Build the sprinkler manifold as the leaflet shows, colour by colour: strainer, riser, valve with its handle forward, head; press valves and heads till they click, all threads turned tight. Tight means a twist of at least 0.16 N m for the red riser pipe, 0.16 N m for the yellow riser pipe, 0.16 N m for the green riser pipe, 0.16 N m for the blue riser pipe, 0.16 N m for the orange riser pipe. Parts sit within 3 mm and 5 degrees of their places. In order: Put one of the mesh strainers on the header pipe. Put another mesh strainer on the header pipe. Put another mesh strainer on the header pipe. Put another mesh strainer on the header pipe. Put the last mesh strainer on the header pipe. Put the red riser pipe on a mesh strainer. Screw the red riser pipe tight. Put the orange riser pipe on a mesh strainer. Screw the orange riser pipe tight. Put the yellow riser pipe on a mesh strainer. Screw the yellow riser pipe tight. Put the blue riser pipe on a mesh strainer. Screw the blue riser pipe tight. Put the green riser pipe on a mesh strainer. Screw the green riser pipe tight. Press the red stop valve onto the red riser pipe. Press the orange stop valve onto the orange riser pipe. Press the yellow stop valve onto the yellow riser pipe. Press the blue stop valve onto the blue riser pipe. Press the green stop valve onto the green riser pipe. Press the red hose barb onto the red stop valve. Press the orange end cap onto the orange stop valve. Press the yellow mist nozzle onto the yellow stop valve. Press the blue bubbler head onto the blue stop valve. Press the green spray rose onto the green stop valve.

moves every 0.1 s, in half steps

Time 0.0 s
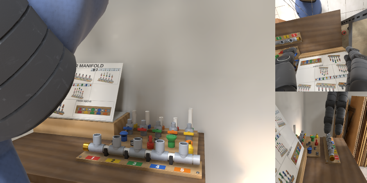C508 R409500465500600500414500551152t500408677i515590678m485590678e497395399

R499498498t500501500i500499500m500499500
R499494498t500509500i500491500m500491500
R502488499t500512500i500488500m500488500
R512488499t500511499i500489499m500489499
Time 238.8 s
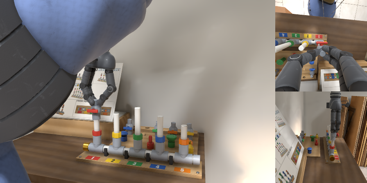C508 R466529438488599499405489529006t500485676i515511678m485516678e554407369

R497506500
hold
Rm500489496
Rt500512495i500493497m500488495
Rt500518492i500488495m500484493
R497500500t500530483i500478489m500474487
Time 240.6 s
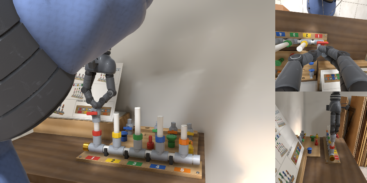C508 R466532439488599500405488529000t500491673i515499672m485520678e556409371

R498508494
R498498494
R496492495
R496490495
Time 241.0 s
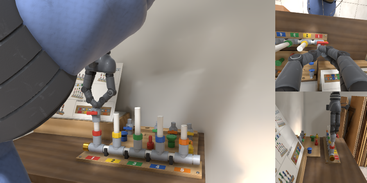C508 R466531439488599500405488529000t500491673i515499672m485520678e556409370

hold
hold
hold
hold
R499492496
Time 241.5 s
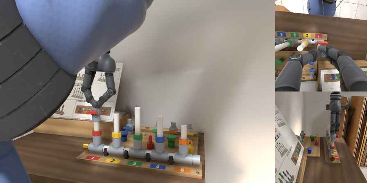C508 R466531439488599500405489529000t500491673i515499672m485520678e555409370

R498488497
R498484497
R498482494
Re495494496
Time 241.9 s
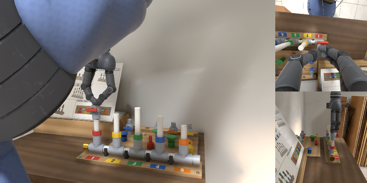C508 R466528438488599499405489529000t500491673i515499672m485520678e555408369

R497496500t500532480i500483490m500465484
Rt500527484i500486493m500469487
Rt500523488i500490495m500472489
hold
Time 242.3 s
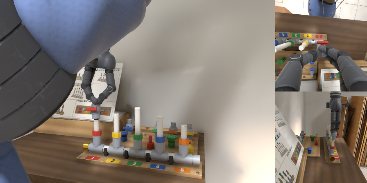C508 R466528438488599499405489529000t500491674i515499673m485520678e554407369

Rt500524487
hold
R497500500
R497504500
R497512500
R497518500t500527483i500486492m500469486
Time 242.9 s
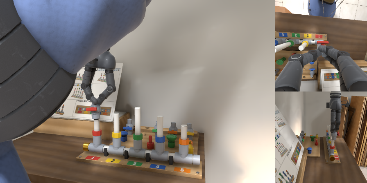C508 R466528438488599499405489529000t500491674i515500673m485520679e554407369

R497526500t500531480i500483490m500466484
R497534500t500534477i500481488m500463482
R496540498t500533478
R494548499
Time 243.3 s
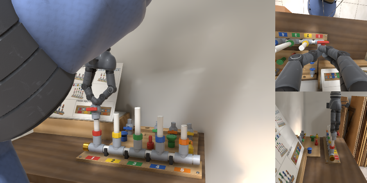C508 R467529438488599500405489529000t500492672i515499672m485521678e555408369

R493554498t500531481i500483490m500463483
R492558496t500528484i500485492m500465484
R497500502500500500500t500525487i500487494m500467486
Rt500522489i500490496m500469487
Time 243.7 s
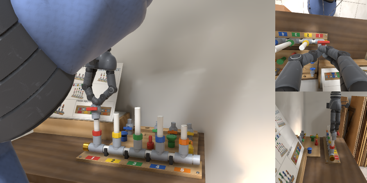C508 R467529439489599501405489530000t500493672i515499672m485521679e556408369

Rt500521489m500471488
Rt500522488m500470487
Ri500489494
R498500494t500523487i500488494m500469486
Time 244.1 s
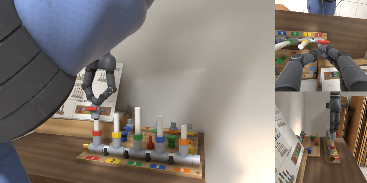C508 R467529439488599501405488529000t500493673i515499672m485522679e556409369

R499498496t500523486m500468486
R499498498t500524485i500487493
Rt500525485m500467485
Ri500486493
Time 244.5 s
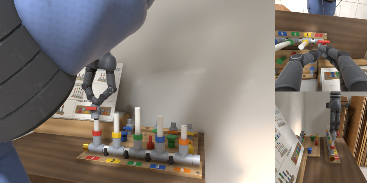C508 R467529439488599501405488529000t500493673i515499672m485521680e556409369

Rt500526484m500466484
Ri500485492
Rt500527483m500465484
Rt500528482i500484491m500465483
Rm500464483
R500496497503500500500t500529481i500483490m500464482
R501494494507500500500m500463482
R501494492514500502500i500483491m500464483e519498473
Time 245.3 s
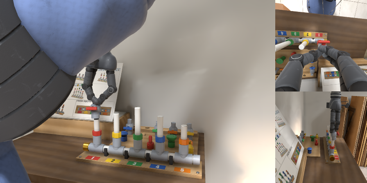C508 R467529439488599503405488529000t500493673i515499672m485521680e557409367

R501494492520498503500t500524485i500487493m500468485
R502496493520498503500t500523487i500488494m500469486
R502498493517500502500t500521488i500490495m500471487
hold
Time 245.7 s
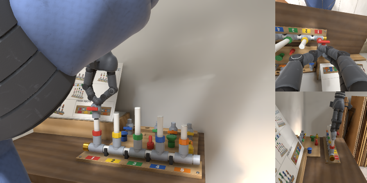C508 R468528438486598517405482526000t500493673i515499672m485521680e562409361

R499498498503500500500
R496498501
hold
hold
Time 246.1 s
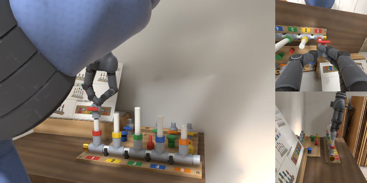C508 R468528438486597518405481526000t500493673i515499672m485521680e563409360

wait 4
R497500500
hold
hold
hold
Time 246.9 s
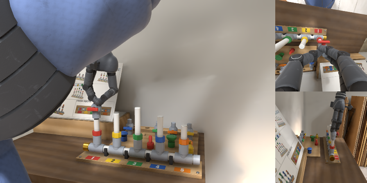C508 R468529438486597518405481526000t500493673i515499672m485521680e563410360

R496498498504500499500
R496500498506500498500
R497502500
R497504500
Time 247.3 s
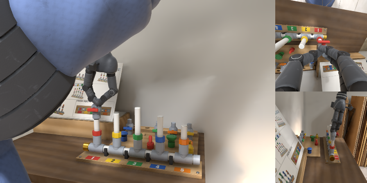C508 R468529438487597521405482526000t500493673i515499672m485521680e563410360

R497508500
R496508498
R498506497
R499506498
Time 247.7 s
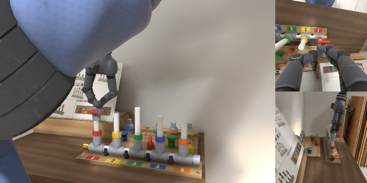C508 R468531437487597521405481526000t500493673i515499672m485521680e563410361

R497508500t500525485i500487493m500467485
R497510500t500528482i500484491m500464483
Rt500532478i500481489m500461480
hold
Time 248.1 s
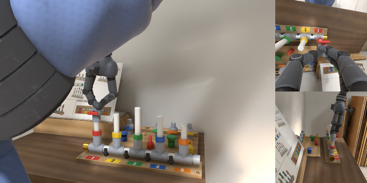C508 R468532438486597521405481526000t500493673i515499672m485521680e564412362

hold
Rt500517491i500490495m500479492
Rt500499500i500499500m500499500
Rt500498500i500501500m500501500
R497502500t500498500i500503500m500502500
Rt500498499i500505500m500503499
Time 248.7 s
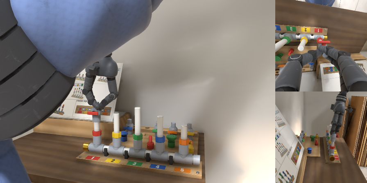C508 R468532438487597521405481526000t500490673i515500672m485525680e564412362

Rt500492501i500515503m500506499
Rt500486503i500521505m500507498
Rt500486503i500523506
Ri500525507m500502497
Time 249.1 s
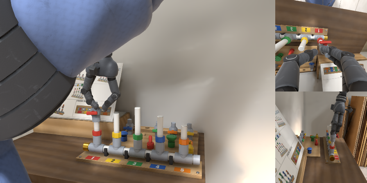C508 R469532437487597521405482526022t500476675i515508671m485534679e564412362

Rt500495501i500528508m500499498
R491498502i500530509m500497498
R488498501500500500500t500498501i500533509m500494498
R487498502497500500500i500535509m500493498
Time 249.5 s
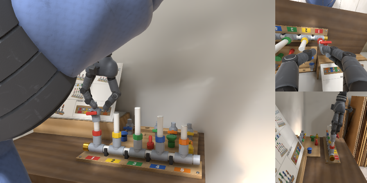C508 R468532437487597519405482526028t500473676i515512672m485536678e563411362

R485496504494500499500i500538509m500492498
R486496505494500499500i500541509m500491498
R485496507492500499500i500543509m500490498
R491500504488500497500i500508501m500496500
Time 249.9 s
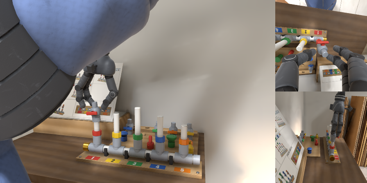C508 R466532438488598513405485526044t500472677i515551682m485527676e560410366

R495496504486500495500i500482498m500500502e478490517
R498496504486502495500i500476497m500500502
R497496502488502497500m500499501
R495496504490500497500i500492498
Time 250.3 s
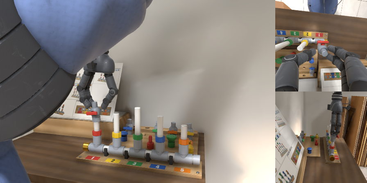C508 R466531438490600503405490528032t500472677i515528679m485527678e555408370

R497498502494500499500
hold
hold
hold
hold
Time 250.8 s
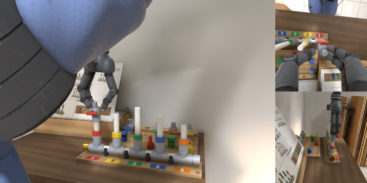C508 R466531439491600502405490529031t500472677i515527678m485526678e554408371

R496496498t500505500i500495500m500495500
hold
R497496500500500497500t500505500i500495500m500495500
Rt500505500i500495500m500495500
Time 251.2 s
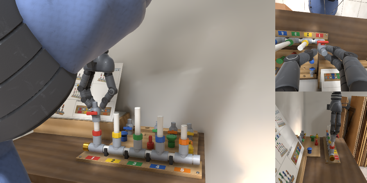C508 R466531439492600502405491528021t500478677i515522678m485521678e553407371

R497498500500500500500t500505500i500499500m500495500
Rt500505500i500501500m500495500
Rt500505500m500495500
Rt500505500m500499500
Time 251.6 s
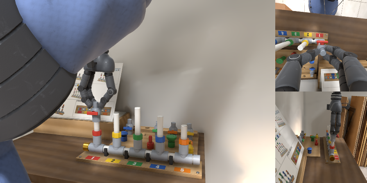C508 R466531439491600502405491528013t500484677i515522678m485517678e554408371

Rt500505500
Rt500503498i500497499m500496498
Rt500503498i500495499m500494498
Rt500504498i500495499m500493498
Rt500505498
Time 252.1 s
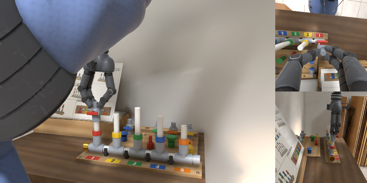C508 R466531439491600502405491528009t500486676i515519678m485516678e554408371

hold
R499500498t500506498i500497499
R502504499t500507498i500496499m500493498
R502510499
R499514498t500507497i500495498
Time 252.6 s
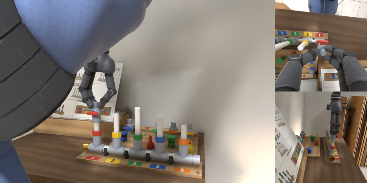C508 R466532439491600502405490528009t500486676i515519678m485516678e554408371

R499516498i500494498m500491497
R499518498t500508496
R499520496t500508497
R499522496t500504499i500496500m500494499
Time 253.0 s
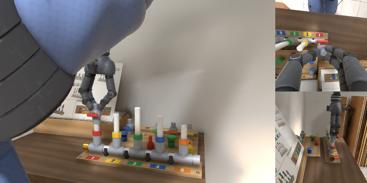C508 R466533439490599503405490528009t500487676i515520678m485517678e555410371

R499520498
hold
hold
R499512496e492498509
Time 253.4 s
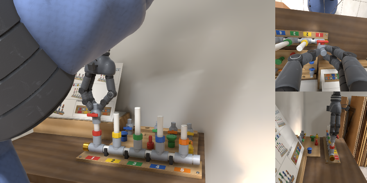C508 R467533439490599503405489528009t500487676i515520678m485517678e556410371

R500504497e491494504
R500498497
R498492497
R498492497i500495498m500493498
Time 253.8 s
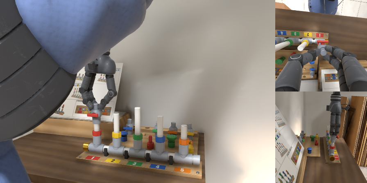C508 R467532439491600502405490529009t500487676i515520679m485516679e555409371

Rt500505498
Ri500495498m500493498
Rt500506497m500493497
Rt500507497i500494498m500492497
Rt500509496i500493497m500491496
Ri500492497m500490496
Rt500510496
Rt500511495i500492497m500489496
R497494500
R497490500t500512495i500490497m500488496
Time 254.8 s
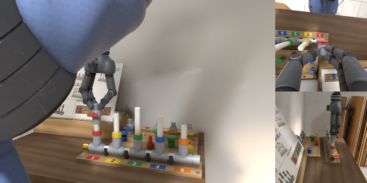C508 R467532439491600502405491528007t500487676i515519678m485516679e554408371

Rt500513494i500490496m500488495
Rt500514494i500489496m500489496
Rt500514493i500487495
Rt500515493
Rt500516492i500486494m500490496
Rt500517492i500485494
Rm500490496
Rt500518491i500484494m500489496
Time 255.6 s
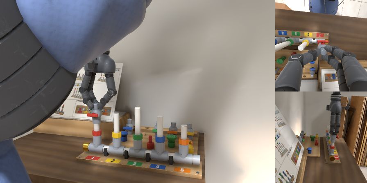C508 R467532439491600502405491528004t500488676i515519679m485511677e554408371

Rt500514494i500487496m500492497
Rt500505498i500496499m500498499
Rt500499500i500501500m500501500
Rt500498500i500502500m500503500
Rt500497500i500503500m500504500
Rt500496499i500504499m500505499
